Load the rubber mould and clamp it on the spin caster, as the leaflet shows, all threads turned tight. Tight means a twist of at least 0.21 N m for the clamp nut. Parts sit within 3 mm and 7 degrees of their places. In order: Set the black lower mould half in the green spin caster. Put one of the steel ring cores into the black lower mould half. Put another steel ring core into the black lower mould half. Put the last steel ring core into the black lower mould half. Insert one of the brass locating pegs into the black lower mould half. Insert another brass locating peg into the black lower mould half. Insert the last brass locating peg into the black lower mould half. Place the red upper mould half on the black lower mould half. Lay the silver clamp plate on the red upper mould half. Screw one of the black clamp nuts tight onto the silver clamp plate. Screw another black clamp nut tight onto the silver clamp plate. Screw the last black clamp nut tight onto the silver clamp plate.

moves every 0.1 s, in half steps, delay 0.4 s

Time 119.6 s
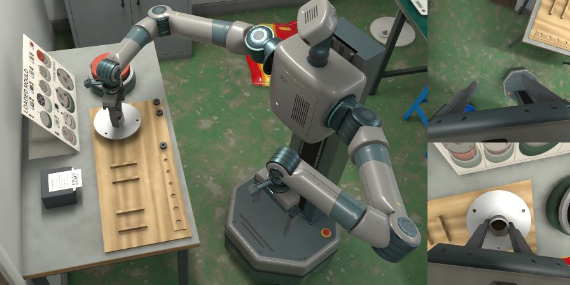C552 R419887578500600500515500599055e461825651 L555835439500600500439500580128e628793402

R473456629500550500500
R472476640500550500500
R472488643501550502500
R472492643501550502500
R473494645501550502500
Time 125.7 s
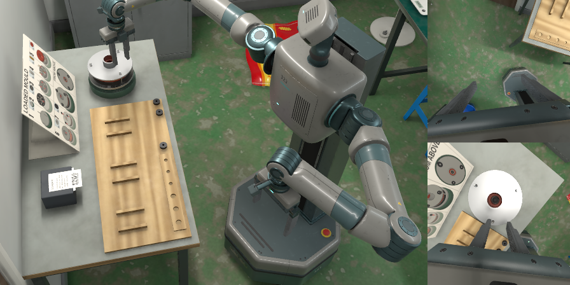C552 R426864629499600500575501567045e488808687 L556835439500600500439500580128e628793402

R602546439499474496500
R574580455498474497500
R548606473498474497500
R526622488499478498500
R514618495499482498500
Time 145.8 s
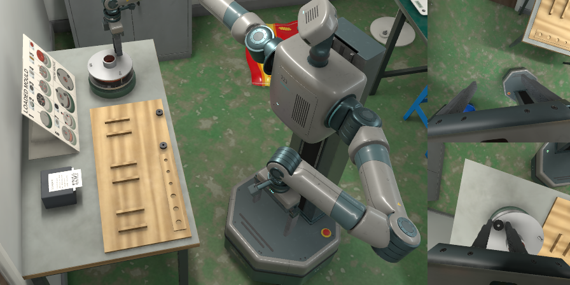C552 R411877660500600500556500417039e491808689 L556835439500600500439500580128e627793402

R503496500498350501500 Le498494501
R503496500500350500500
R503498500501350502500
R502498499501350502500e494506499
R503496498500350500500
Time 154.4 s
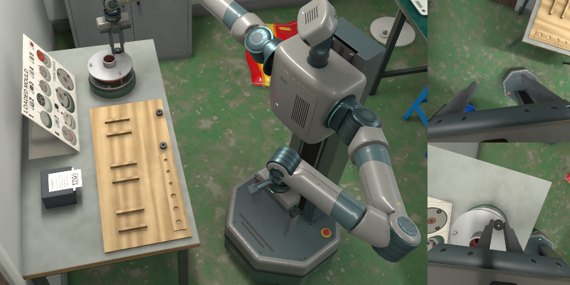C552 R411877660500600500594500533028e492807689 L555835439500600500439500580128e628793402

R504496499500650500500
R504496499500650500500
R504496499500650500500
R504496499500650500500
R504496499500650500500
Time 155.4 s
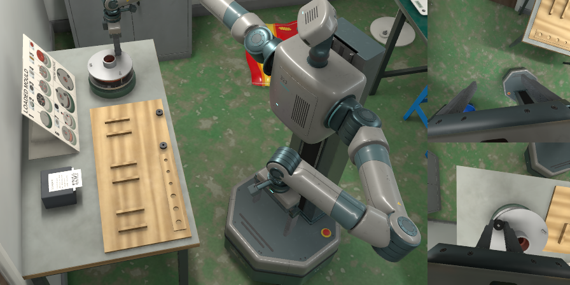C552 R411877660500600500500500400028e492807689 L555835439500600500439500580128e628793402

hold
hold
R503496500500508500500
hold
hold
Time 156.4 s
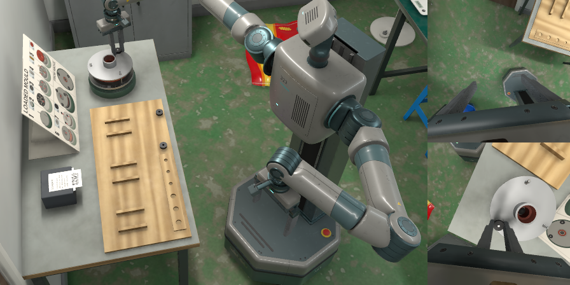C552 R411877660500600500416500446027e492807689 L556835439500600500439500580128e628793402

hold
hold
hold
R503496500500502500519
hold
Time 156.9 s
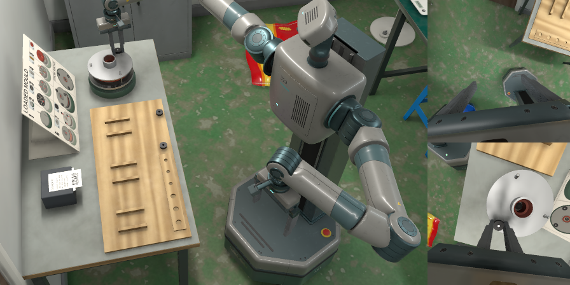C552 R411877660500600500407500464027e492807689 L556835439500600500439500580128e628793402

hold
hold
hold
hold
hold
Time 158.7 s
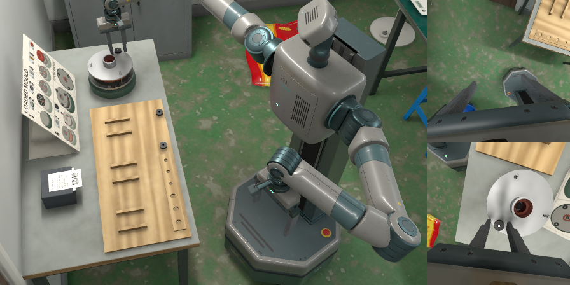C552 R411875660500600500406500465046e492807689 L556835439500600500439500580128e628793402

R585484394500412500500
R589492386500408500500
R591498382499406498500
R591498382499404498500
R592500381499404498500
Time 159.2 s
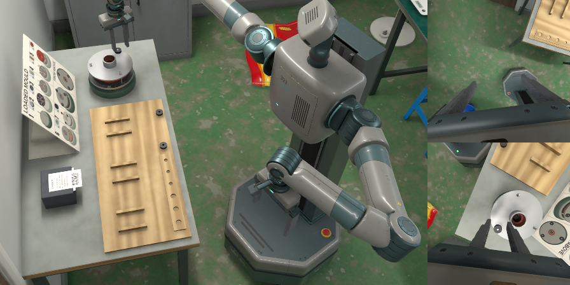C552 R419864649500600500422500437046e494805691 L556835439500600500439500580128e628793402

R592498381499404498500
R592498381499404498500
R591502382499404498500
R590516385499404498500
R585536391499404498500
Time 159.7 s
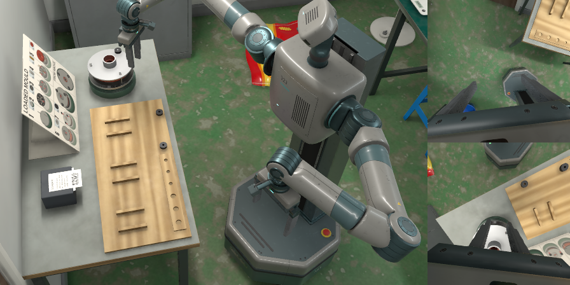C552 R438864624499600501482501402046e492806689 L556835439500600500439500580128e628793402

R572568409499404498500
R555596430499404498500
R535618457499414498500
R520624477499426498500e486526485
R511608491499450498500e494518492
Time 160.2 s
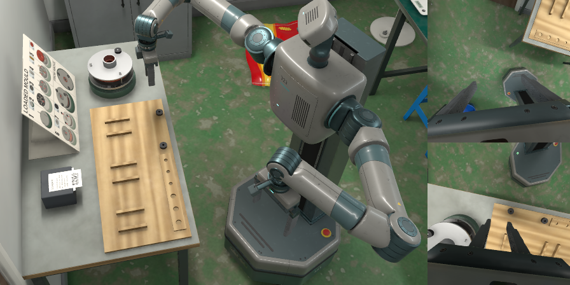C552 R455869602499600501547501412046e482813681 L556835439500600500439500580128e628793402

R506584498
R503550500
hold
hold
hold
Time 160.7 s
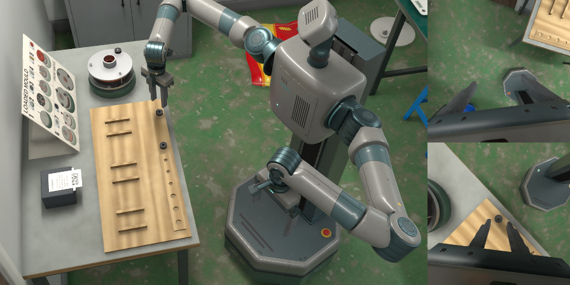C552 R459890596500600500581500441046e480818678 L556835439500600500439500580128e628793402

hold
hold
hold
hold
R501498502
hold
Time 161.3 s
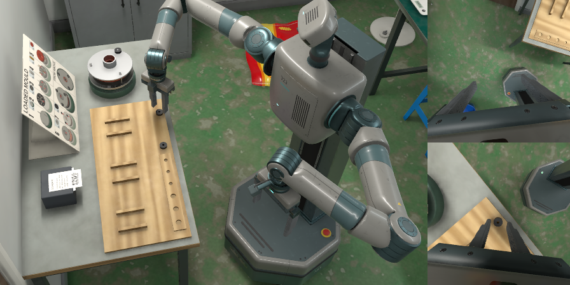C552 R459894596500600500582500443046e480819679 L556835439500600500439500580128e628793402

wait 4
R499510498
R499522498
R499532498
R499534498
R502526499
R502516499
hold
hold
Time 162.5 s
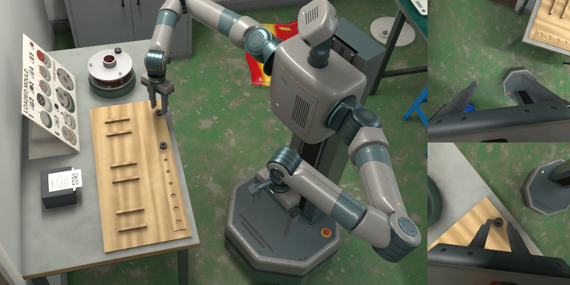C552 R458898596500600500582500443046e479820678 L556835439500600500439500580128e628793402

hold
R503500500500500500460
R503498500500500500460
R503498500500500500463
R501498502
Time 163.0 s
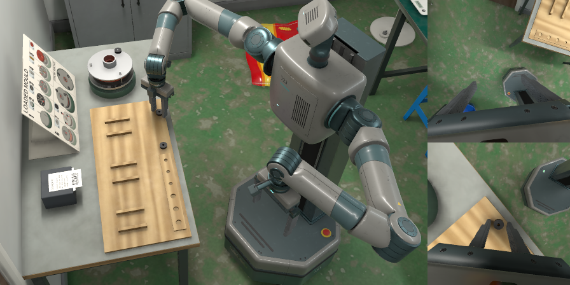C552 R458901596500600500582500443046e479821678 L556835439500600500439500580128e628793402

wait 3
R503472500
R503444500500496500500
R502404499500474500500
R500376500500448500500
R492358506500426500500
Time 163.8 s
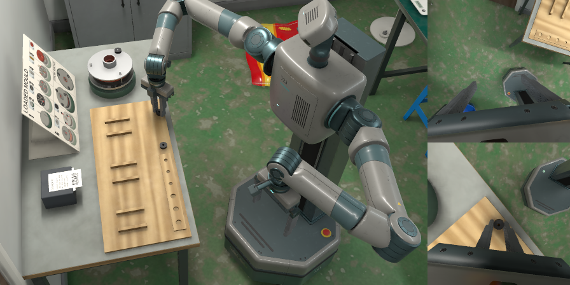C552 R458901596500600500582500443029e479820678 L556835439500600500439500580128e628793402

R479356516500414500500
R453370531502410499500
R427392546502408499500
R400424560502408499500
R384454569500406500500
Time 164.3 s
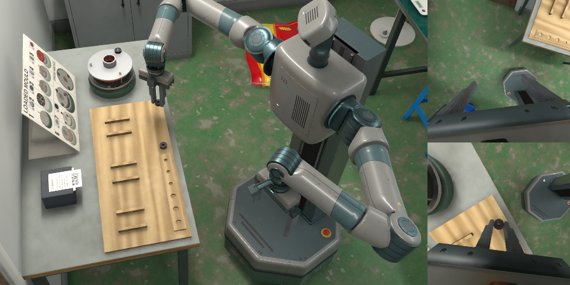C552 R457881596500600500595500468029e480816679 L556835439500600500439500580128e628793402

R375478577501406502500
R372490579500406503500
R369498579501408504500
R369500579501408504500
R367500580502408503500e467512467
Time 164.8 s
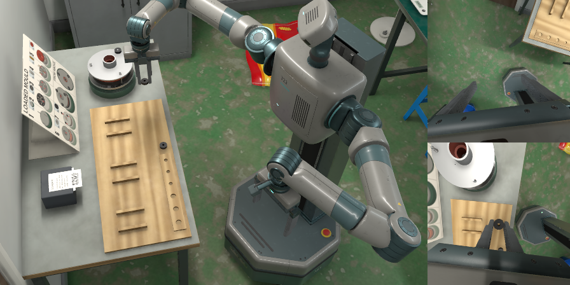C552 R440863606501600499595499530029e480814679 L556835439500600500439500580128e628793402

R367500580502408503500
R367498580502408503500
R370500577502410503500
R379512573502420503500
R395526563504434505500
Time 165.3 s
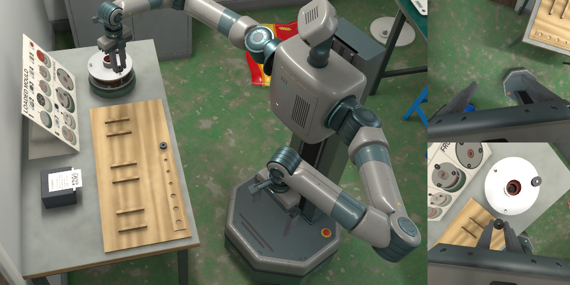C552 R414862622501600499558500581029e476815675 L556835439500600500439500580128e628793402

R424542546504458505500
R455548530504478505500
R481538515
hold
R500508503
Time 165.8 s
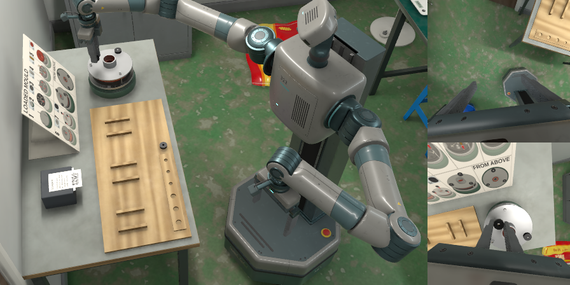C552 R388866636501600499504501600029e467818663 L555835439500600500439500580128e628793402

hold
hold
hold
hold
hold
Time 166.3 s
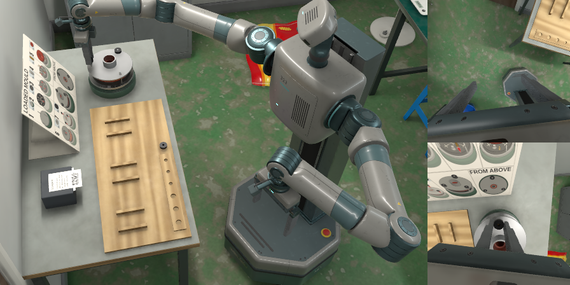C552 R386871638500600500501500600029e466819662 L556835439500600500439500580128e628793402

hold
hold
hold
R504496499
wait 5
R503498498500492500500
R504500499500480500500
R504502499500474500500
R503506500
R503510500
R503512500
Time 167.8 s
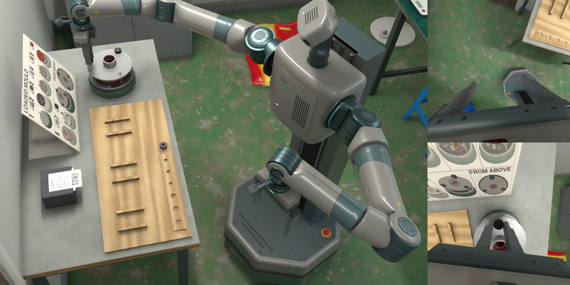C552 R386871638500600500497500600029e466819662 L556835439500600500439500580128e628793402

R504512499
R504512499
R504512499
R502512499
R502508499
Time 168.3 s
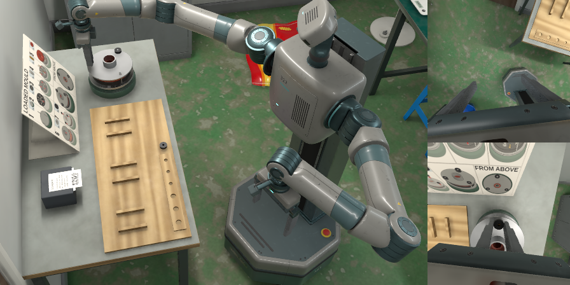C552 R386873638500600500489500599029e466820662 L556835439500600500439500580128e628793402

hold
hold
hold
R503502498500544500500
R503502498500590500500
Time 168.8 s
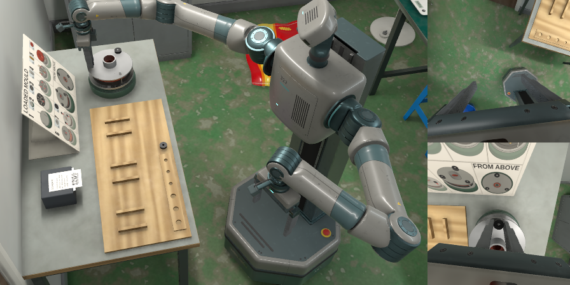C552 R386875639500600500489500599029e467821662 L556835439500600500439500580128e628793402

R503502498500628500500
R503502498500644500500
R504502499500650500500
R504502499500650500500
R504502499500650500500
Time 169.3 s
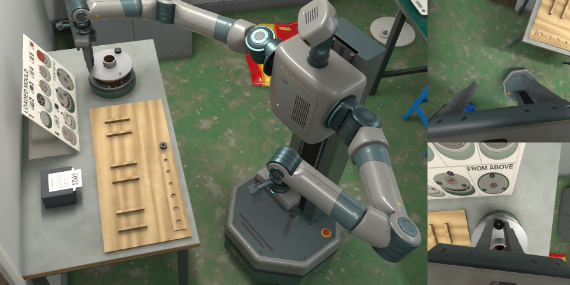C552 R386875638500600500515500599029e467821662 L556835439500600500439500580128e628793402

R504502499500650500500
R504502499500652500500
R504502499500652500500
R504500499500652500500
R504500499500650500500
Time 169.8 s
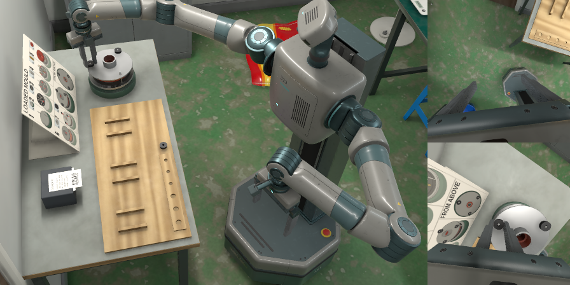C552 R385875638500600500595500530029e466822662 L556835439500600500439500580128e628793402

R504500499500650500500
R507500499500650500500
R507500499500652500500
R507500499500652500500
R507500499500652500500
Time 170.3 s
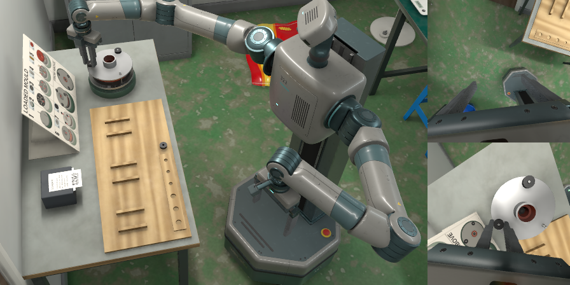C552 R385876638500600500581500441029e466823661 L555835439500600500439500580128e628793402

R507500499500650500500
R506500498499650498500
R506500498499650498500
R508500497499652498500
R508500497499652498500
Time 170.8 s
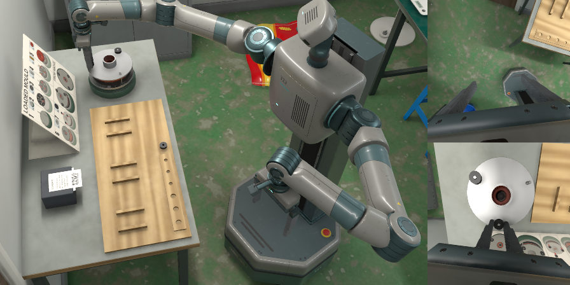C552 R385876639499600500481500402029e466824661 L555835439500600500439500580128e628793402

R508500497499652498500
R508500497497650500500
R505500496498650501500
R505500496498650501500
R505500496500650500500
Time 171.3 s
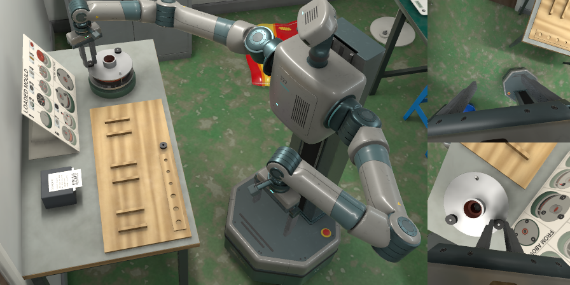C552 R385876639500600501410500457029e466825661 L555835439500600500439500580128e628793402

R505500496500644500510
R505500496500606500500
hold
hold
R503496500498500501500
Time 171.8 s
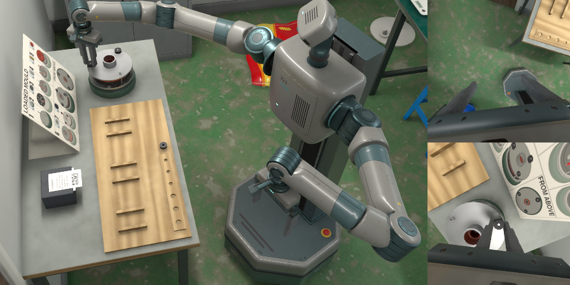C552 R386876639500600500416500555029e466826660 L556835439500600500439500580128e628793402

R503496500498456501500
R503496500500410500500
R503498500500374500500
R503498500500358500500
R503496500500352500500
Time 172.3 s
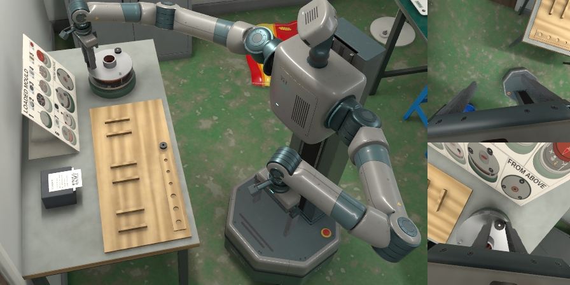C552 R386876638500600500437500577039e466827660 L556835439500600500439500580128e628793402

R503496500500350500500
R503496500500350500500
R504498499498350501500
R502498499498350501500
R502498499498350501500
